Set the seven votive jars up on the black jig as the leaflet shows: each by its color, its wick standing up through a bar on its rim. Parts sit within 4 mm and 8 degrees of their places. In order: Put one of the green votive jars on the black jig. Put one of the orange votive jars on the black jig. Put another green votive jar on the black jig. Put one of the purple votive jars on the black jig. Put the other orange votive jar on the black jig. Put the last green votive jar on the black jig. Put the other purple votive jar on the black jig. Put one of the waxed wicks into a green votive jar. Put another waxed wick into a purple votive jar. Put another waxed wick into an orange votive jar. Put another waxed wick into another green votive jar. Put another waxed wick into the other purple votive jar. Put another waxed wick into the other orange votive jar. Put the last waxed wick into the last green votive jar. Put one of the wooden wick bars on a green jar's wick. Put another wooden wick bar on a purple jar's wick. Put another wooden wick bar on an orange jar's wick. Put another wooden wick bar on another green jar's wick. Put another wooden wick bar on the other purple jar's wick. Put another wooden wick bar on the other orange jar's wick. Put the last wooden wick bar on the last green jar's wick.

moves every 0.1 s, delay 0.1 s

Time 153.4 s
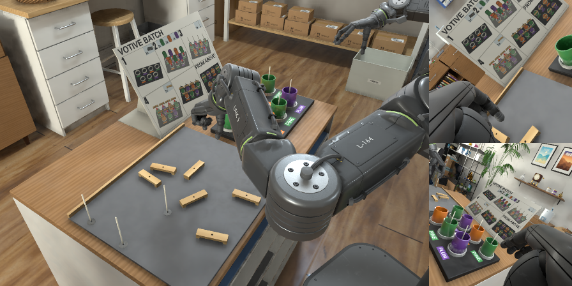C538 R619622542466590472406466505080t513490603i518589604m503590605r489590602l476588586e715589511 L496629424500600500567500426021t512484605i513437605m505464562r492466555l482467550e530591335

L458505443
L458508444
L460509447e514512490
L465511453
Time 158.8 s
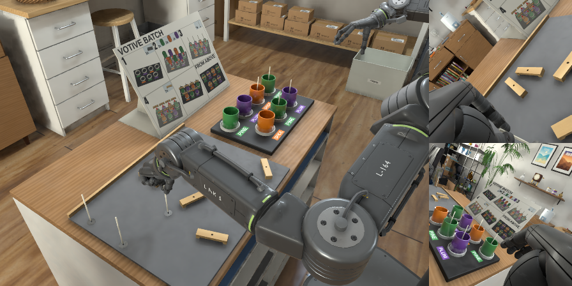C538 R619622542466590472406466505080t513490603i518589604m503590605r489590602l476588586e714589511 L471645392500600500567500426000t513469604i514455606m506464561r492466554l482467549e542602325

L502473502
L505470510
L510471520
L518475536
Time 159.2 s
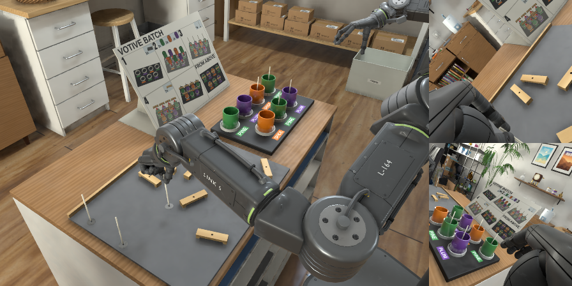C538 R619622542466590472406466505080t513490603i518589604m503590605r489590602l476588586e714589511 L472636394500600500567500426000t513469604i514455606m506464561r492466554l482467549e541601325

L525479549e483488513
L529483558e479485517
L531486562
L532489563
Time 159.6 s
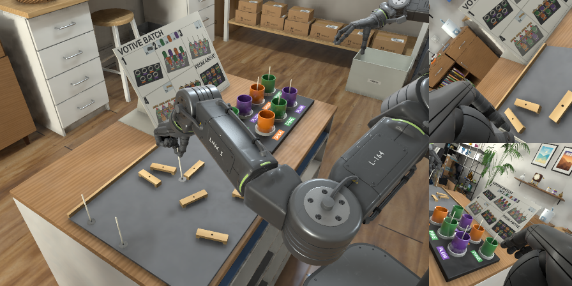C538 R619622542466590472406466505080t513490603i518589604m503590605r489590602l476588586e714589511 L480630410500600499567500426000t513469604i514455606m506464561r492466554l482467549e536597329

L532491563
L532493563
L532494563
L532495564
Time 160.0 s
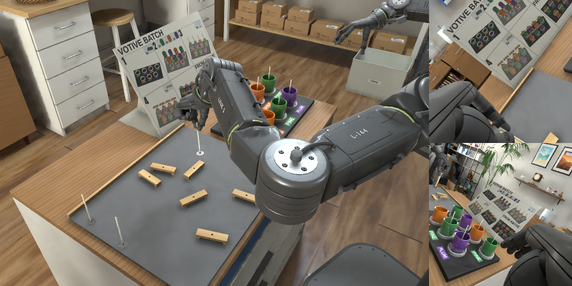C538 R619622542466590472406466505080t513490603i518589604m503590605r489590602l476588586e714589511 L490627432500600499567500426000t513469604i514455606m506464561r492466554l482467549e527588340

L532495564e477464554
L532496564
L532496564
L532497563
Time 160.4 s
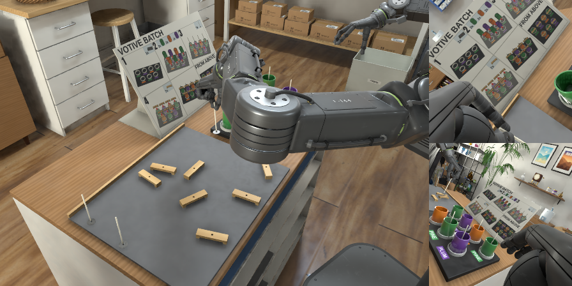C538 R619622542466590472406466505080t513490603i518589604m503590605r489590602l476588586e715589510 L501626454500600499567500426000t513469604i514455606m506464561r492466554l482467549e518576358

L532497564
L532498564
L532498563e504484570
L531498561e509487568
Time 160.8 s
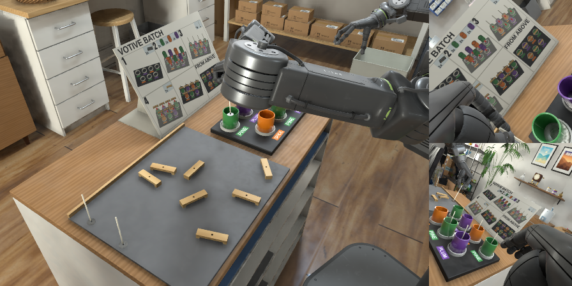C538 R619622542466590472406466505080t513490603i518589604m503590605r489590602l476588586e715589510 L512625475500600499567499426000t513469604i514455606m506464561r492466554l482467549e516568381

L529498558e512491563
L525499549e513496553
L519499539e512499541
L513498526e509501528
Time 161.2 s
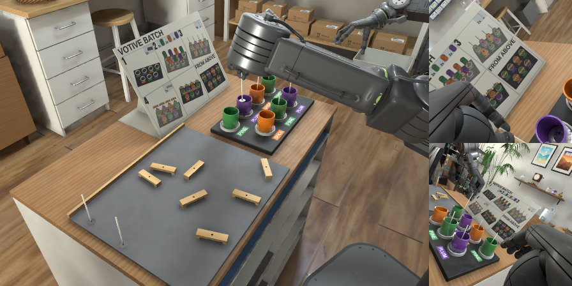C538 R619622542466590472406466505080t513490603i518589604m503590605r489590602l476588586e715589510 L522625494500600499567499426000t513469604i514455606m506464561r492466554l482467549e520564402

L508498516e506502518
Le503501509
L501499503
hold
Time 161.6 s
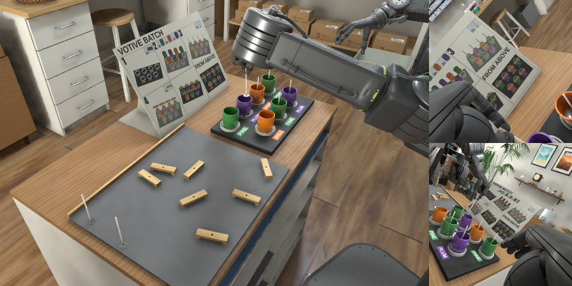C538 R619622542466590472406466505080t513490603i518589604m503590605r489590602l476588586e715589510 L524625500500600499567500426000t513469604i514455606m506464561r492466554l482467549e522564410

L500500499501500500500
hold
hold
hold
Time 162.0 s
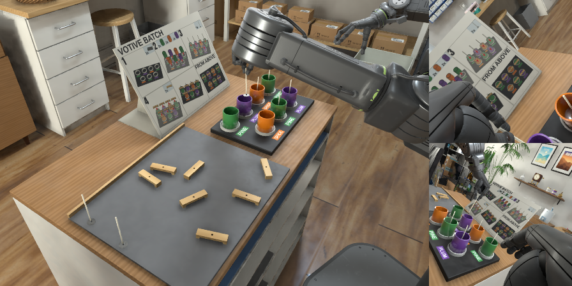C538 R619622542466590472406466505080t513490603i518589604m503590605r489590602l476588586e715589510 L524625500500600500567500426000t513469604i514455606m506464561r492466554l482467549e522564410

hold
hold
L499499498
hold
L499499498
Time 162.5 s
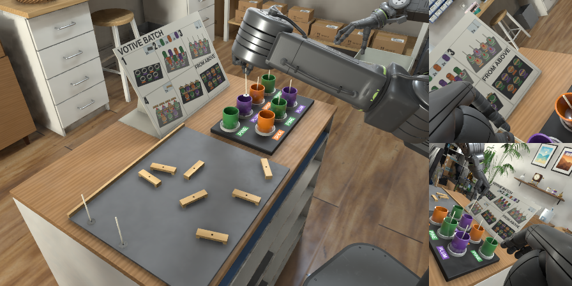C538 R619622542466590472406466505080t513490603i518589604m503590605r489590602l476588586e715589510 L524625500500600500567500426000t513469604i514455606m506464561r492466554l482467549e522564410

hold
hold
L498503500
L497509501
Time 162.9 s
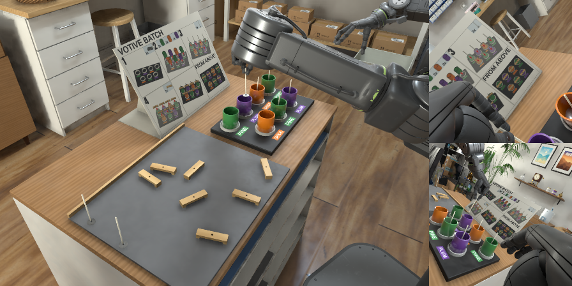C538 R619622542466590472406466505080t513490603i518589604m503590605r489590602l476588586e715589510 L524625500500600500567500426000t513469604i514455606m506464561r492466554l482467549e522564410

L497519502
L497527501
L498531500e500514508
L499530499
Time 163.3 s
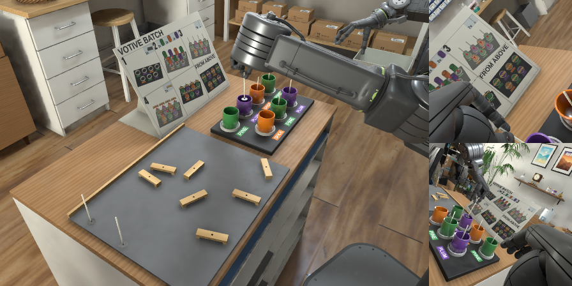C538 R619622542466590472406466505080t513490603i518589604m503590605r489590602l476588586e715589510 L523630501500600500567500426000t513469604i514455606m506464561r492466554l482467549e522567411

L500526498
L501520499
L500514499
L500508499
